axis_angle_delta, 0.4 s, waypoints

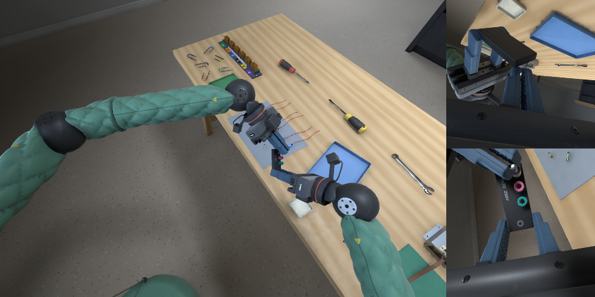R 623 -489 961, 50 69 -52, 37 -71 -59, 33. L 683 -494 1005, -41 -70 -58, 89 -45 -9, 4. Camera 354 -379 1526, 51 11 -85, 14 -99 -4

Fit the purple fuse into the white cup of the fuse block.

right position: 0.0 -0.1 0.1; rotation: 0.31 -0.55 -0.78 0.3; gripper: 0.0
left position: 0.0 -0.1 0.0; rotation: 0.92 -0.38 0.03 0.3; gripper: 6.7
